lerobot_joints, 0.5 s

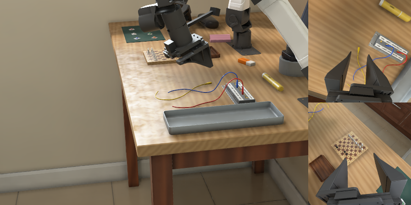R joints -46 -6 131 52 43 77, 325 -353 914, 54 49 -68, 78 -59 19, 75. L joints 37 38 71 84 74 49, 293 24 871, -34 -8 -94, -23 97 0, 46. Camera 704 1378 1336, -17 -91 -38, -98 20 -4
{"right_j1.pos": -46.0, "right_j2.pos": -5.6, "right_j3.pos": 131.4, "right_j4.pos": 52.5, "right_j5.pos": 42.9, "right_j6.pos": 77.1, "right_grip.pos": 100, "left_j1.pos": 37.4, "left_j2.pos": 38.2, "left_j3.pos": 71.3, "left_j4.pos": 84.0, "left_j5.pos": 74.4, "left_j6.pos": 48.9, "left_grip.pos": 61}

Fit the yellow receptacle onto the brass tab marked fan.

{"right_j1.pos": -46.0, "right_j2.pos": -5.6, "right_j3.pos": 131.4, "right_j4.pos": 52.5, "right_j5.pos": 42.9, "right_j6.pos": 77.1, "right_grip.pos": 100, "left_j1.pos": 33.4, "left_j2.pos": 48.1, "left_j3.pos": 65.2, "left_j4.pos": 89.4, "left_j5.pos": 68.8, "left_j6.pos": 44.5, "left_grip.pos": 61}
